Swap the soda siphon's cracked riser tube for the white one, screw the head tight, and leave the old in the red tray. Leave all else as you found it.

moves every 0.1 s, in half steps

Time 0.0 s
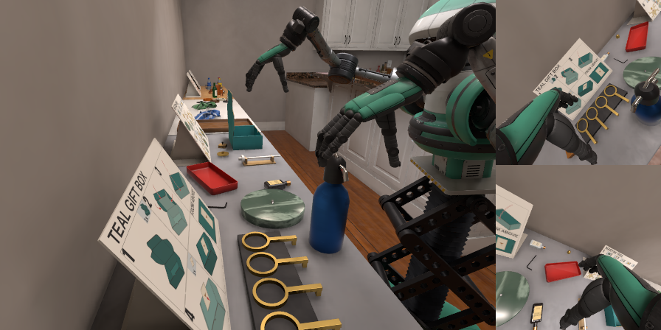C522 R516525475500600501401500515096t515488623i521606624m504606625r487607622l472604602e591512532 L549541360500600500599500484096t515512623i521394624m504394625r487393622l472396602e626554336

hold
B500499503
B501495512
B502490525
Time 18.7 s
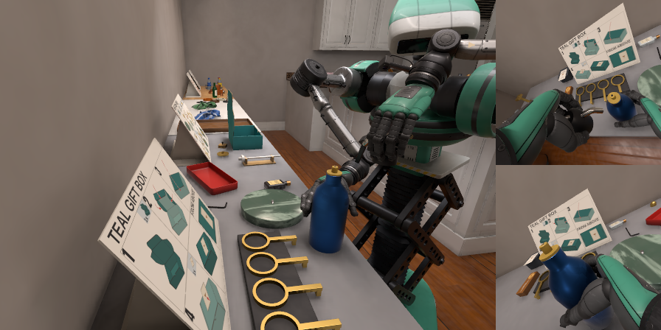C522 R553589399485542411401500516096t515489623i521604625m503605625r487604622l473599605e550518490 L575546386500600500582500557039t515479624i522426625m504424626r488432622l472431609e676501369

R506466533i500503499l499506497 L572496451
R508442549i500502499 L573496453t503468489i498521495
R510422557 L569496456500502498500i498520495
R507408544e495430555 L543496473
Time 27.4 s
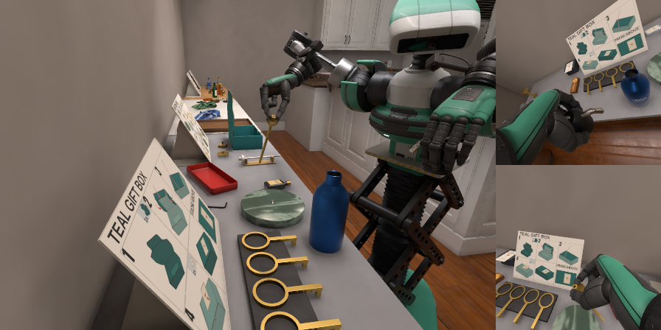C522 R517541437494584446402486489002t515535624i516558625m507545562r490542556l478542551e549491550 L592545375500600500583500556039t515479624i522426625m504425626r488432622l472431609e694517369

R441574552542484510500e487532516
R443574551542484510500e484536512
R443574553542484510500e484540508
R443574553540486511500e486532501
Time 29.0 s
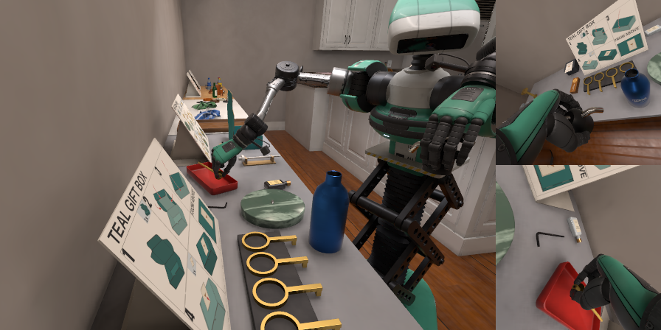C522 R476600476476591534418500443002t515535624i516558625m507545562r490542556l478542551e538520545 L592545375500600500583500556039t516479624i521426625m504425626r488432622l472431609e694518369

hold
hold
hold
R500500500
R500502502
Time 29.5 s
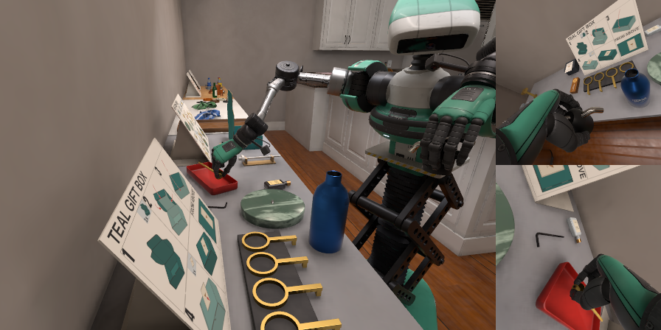C522 R476600476476591534418499443002t515535624i516558625m507545562r490542556l478542551e538520545 L592546375500600500583500556039t516479624i521426625m504425626r488432622l472431609e694518369

R500506502
R500510502
R502510500500500498500
R502510500
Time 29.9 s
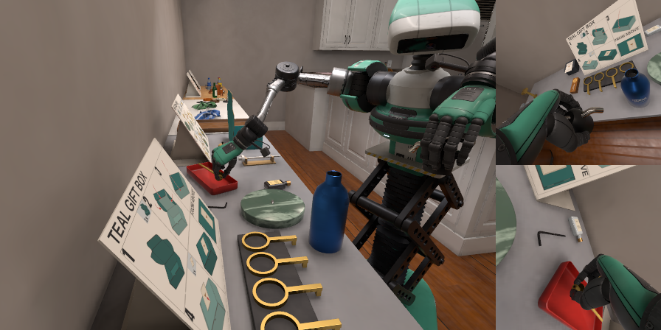C522 R477602476476591534418500443002t515535624i516558625m507545562r490542556l478542551e538520545 L592546375500600500583500556039t516479624i521426625m504425626r488432622l472431609e694518369

R500510502
R500510502
R500510502498500500500
R500510502
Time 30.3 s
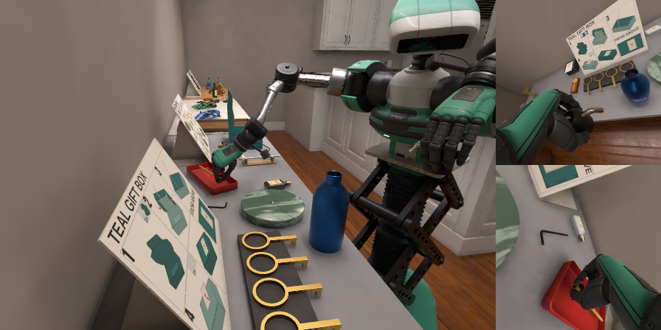C522 R477605476477591533418500443002t515535624i516558625m507545562r490542556l478542551e538522545 L592545375500600500583500556039t516479624i521426625m504425626r488432622l472431609e694518369

R500510502
R502510501500500498500
R502510500 Lt501469490
R500510500
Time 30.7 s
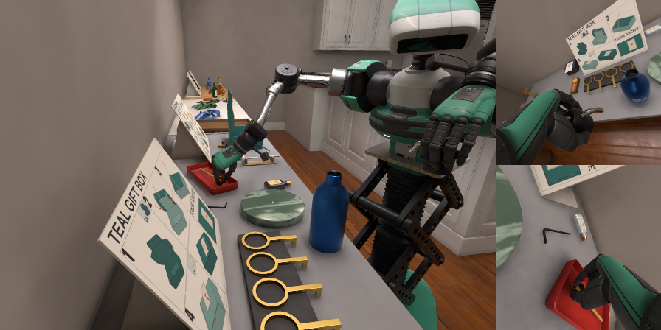C522 R477607476477592533418500443002t515535624i516558625m507545562r490542556l478542551e538523545 L592545375500600500583500556039t516479624i521426625m504425626r488432622l472431609e694518369

R500510502498500500500
R500508502
R502508501
R502510501500500498500
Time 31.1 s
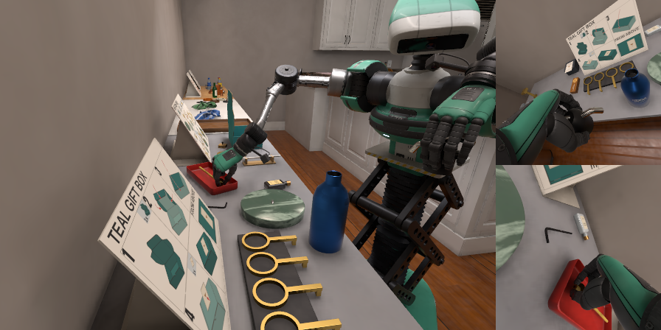C522 R477609476477592532418499443002t515535624i516558625m507545562r490542556l478542551e538524544 L592545375500600500583500556039t515479624i521426625m504425626r488432622l472431609e694518369

R500498500500500500500
R498496500500500500500
hold
hold
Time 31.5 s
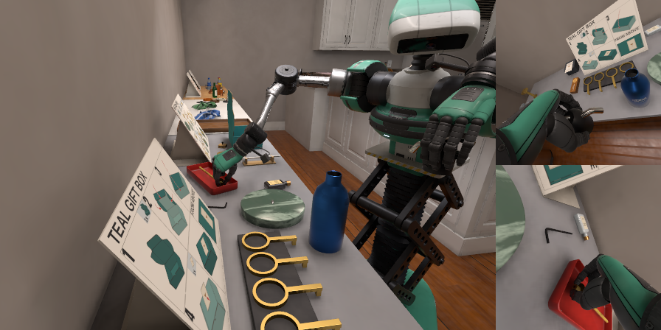C522 R477609476478592532418500443002t515534624i516558625m507545562r490542556l478542551e538523545 L592546375500600500583500556039t515479624i521426625m504425626r488432622l472431609e694518369

hold
hold
Rt500509497i501492497
Rt500502499i500498499
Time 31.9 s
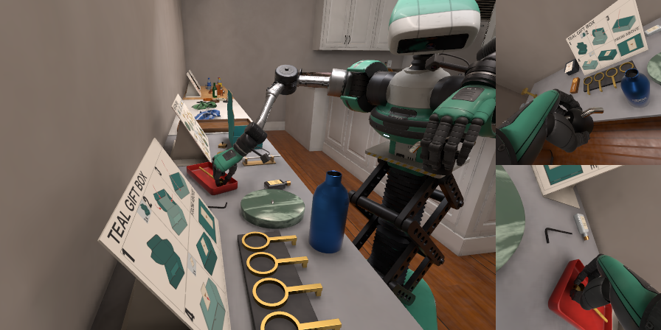C522 R477609476478592532418500443002t515534624i516558625m507545562r490542556l478542551e538523545 L592546375500600500583500556039t515479624i521426625m504425626r488432622l472431609e694518369

Rt500499500i500501500
Rt500499500i500501500
Rt500498500i500502500
Rt500498500i499502500
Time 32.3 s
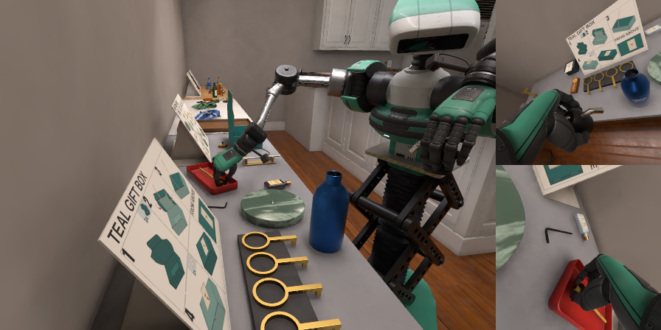C522 R477609476478592532418500443005t515532624i516560625m507545562r490542556l478542551e538523545 L592545375500600500583500556039t515479624i521426625m504425626r488432622l472431609e694518369

Rt500495500i499505500m500500502r500499502l500499501
Rt500497500m500497504r500497503l501497503
Rm500499505r500499506l501498505
Rm500499508r500500504
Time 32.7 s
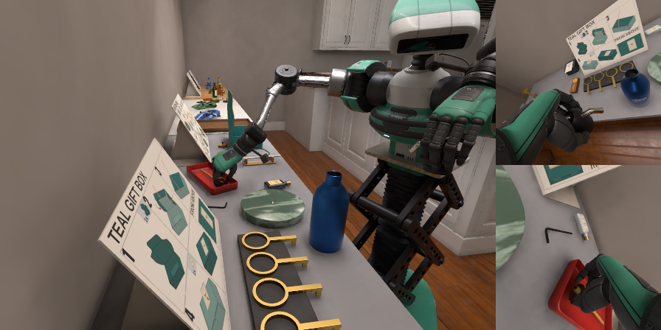C522 R477609476478592532418500443010t515528624i515565625m507543566r490540560l479539554e538523545 L592545375500600500583500556039t515479624i521426625m504425626r488432622l472431609e694518369

R503484503500504500500t500497500i500504500r500500503l500500502
R507444511500518500500t500494500i500506500m499500505r500500502l500500502
R510418524500534500500r500500502
R510436549500554498500m500500502r500500502
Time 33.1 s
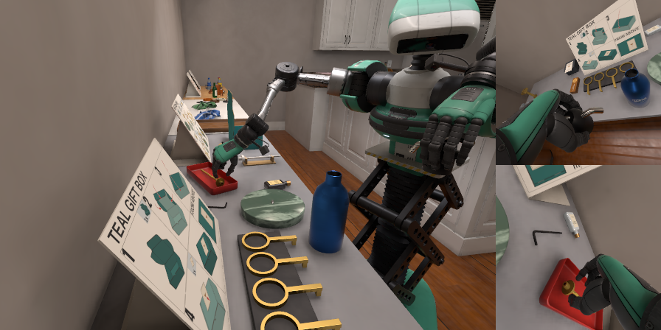C522 R478599479482592534411499454018t515524624i515570625m506543573r490540563l478539557e539520547 L592545375500600500583500556039t515479624i521426625m504425626r488432622l472431609e694518369

R507470570501568498500m500500501r500500502l501500502
R503488580503574497500r500500502
R502490582504574499500l500500502
R502492584502574500500r500500501l500500501
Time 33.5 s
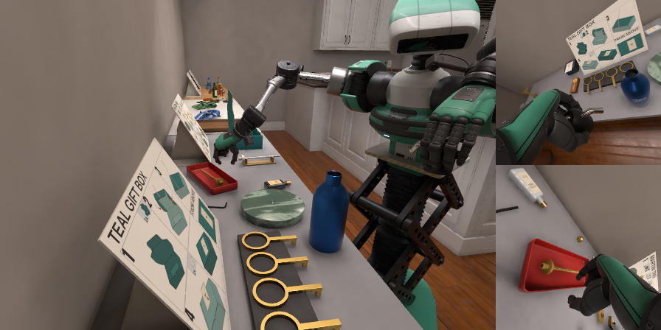C522 R480594495502592539400500505019t515523624i515571625m506543574r490540566l479539559e539519548 L592546375500600500583500556039t515479624i521426625m504425626r488432622l472431609e694518369

R503492586502576500500e500498498
R503490586501576498500
R505490585503576497500
R505492587503576497500
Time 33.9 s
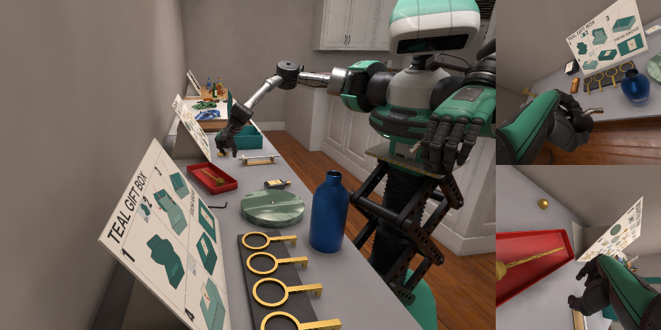C522 R481592513523592532418501557019t515523624i515571625m506543574r490540566l479539560e539519549 L592545375500600500583500556039t515479624i521426625m504425626r488432622l472431609e694518369

R503492588502574500500
R503492588502574500500
R506496581501570498500
R506506565501554498500
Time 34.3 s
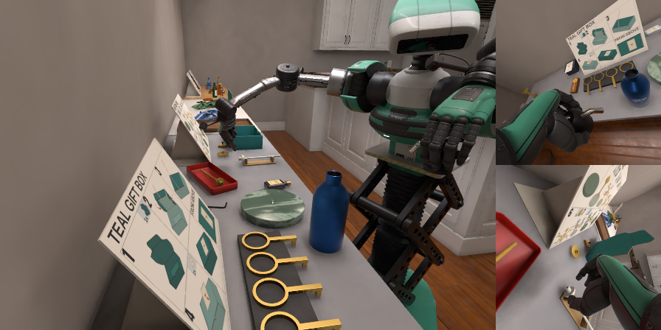C522 R483591531537592516459501591019t515523624i515571625m506543574r490540566l479539560e540522551 L592545375500600500583500556039t515479624i521426625m504425626r488432622l472431609e694518369

R503512545502536500500
R501506520502518500500
hold
hold
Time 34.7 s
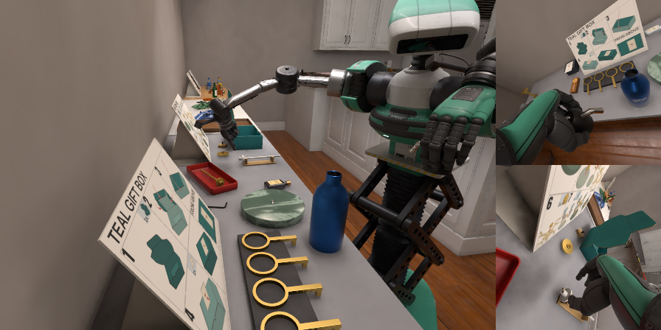C522 R483593536540591510476500597019t515523624i515571625m506543574r490540566l479539560e539524551 L592545375500600500583500556039t515479624i521426625m504425626r488432622l472431609e694518369

R502500500
R504506501
R509520504
R516534504500498500500
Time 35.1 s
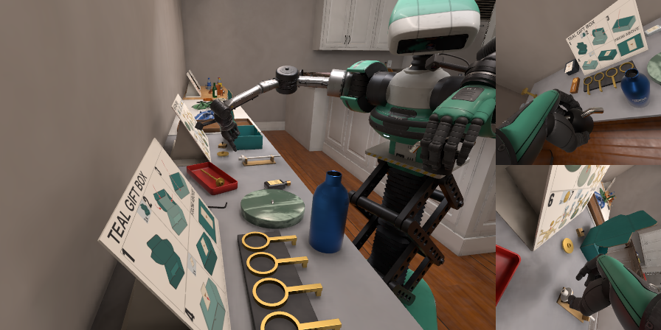C522 R484594536540591510475500597019t515523624i515571625m506543574r490540566l479539560e540524552 L592545375500600500583500556039t515479624i521426625m504425626r488432622l472431609e694518369

R519540503
R520538505500498500500
R517534504t501505499i501495499m500500499r500500499
R515530502t500503500i500497500m500501500r499500500
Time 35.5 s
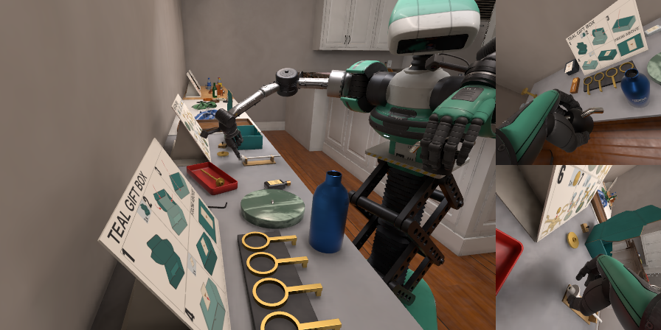C522 R488603537540591511474500596018t515524624i515570625m506543574r490540566l479539560e540527555 L592545375500600500583500556039t515479624i521426625m504425626r488432622l472431609e694518369

R511522503t500504499i500496499r500500499
R507514502t500498500i499502500m500500501r500500501
Rt500501500i500499500
Rt501506499i501493499m500500498r500500498l500500498
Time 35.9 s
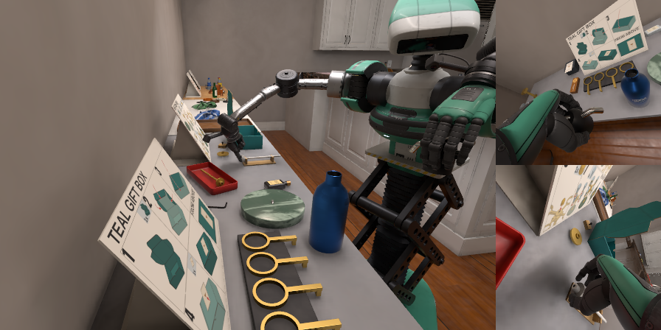C522 R490606537540591511474500597015t515525624i515569625m506544574r490540566l479539560e540528555 L592545375500600500583500556039t515479624i521426625m504425626r488432622l472431609e694518369

Rt501512497i502487497m500500497r500500497l501500497
Rt500498501i500502501m500500501r500500501l500500501
Rt499497502i498503502m500500502r500500502l500500502
Rt500498501i499502501l500500501
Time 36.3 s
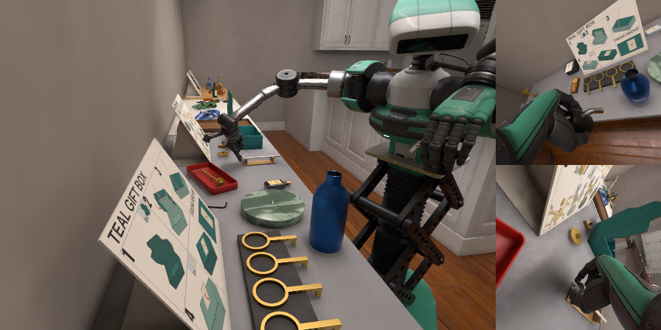C522 R490606537540591511474500597010t515529624i516565625m506543574r490540566l479539559e540528555 L592545375500600500583500556039t515479624i521426625m504425626r488432622l472431609e694518369

R500498500t501508498i501491498m500500498r500500498l500500498
Rt500503500i500497500m499500500r500500501l501500500
Rt499502501i500498501m500500501r500500501l500500501
Rt499499500i499501500m500500501r500500501
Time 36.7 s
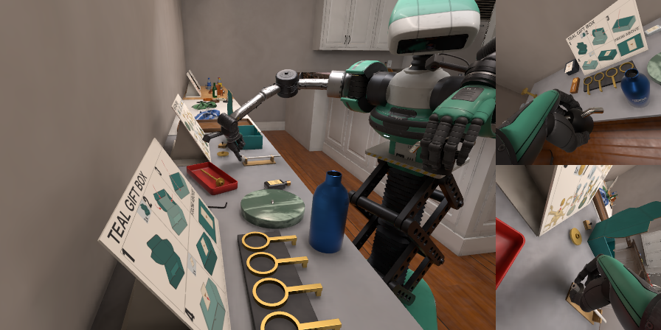C522 R490606537540591511474500597005t515532624i516561625m506543574r490540566l479539559e540528555 L592545375500600500583500556039t515479624i521426625m504425626r488432622l472431609e694518369

Rt500507498i501492498m500500498r500500498l500500499
Rt501513496i502487495m500500497r500500497l501500497
Rt501514497i502487496m500500497r500500497
Rt501513496m500500497r500500497l501501497
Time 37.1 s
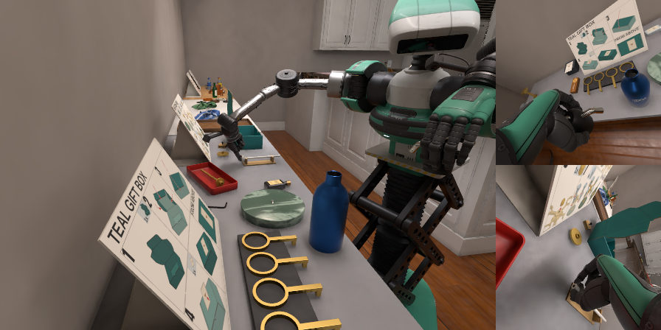C522 R490606537540591511474500597001t515535624i516558625m506544571r490540563l479539557e540528555 L592545375500600500583500556039t515479624i521426625m504425626r488432622l472431609e694518369

Rm500500497r500500497
Rt501512496m500500497r500500497l500500498
Rm500500497r500500497l500500498
R500494500
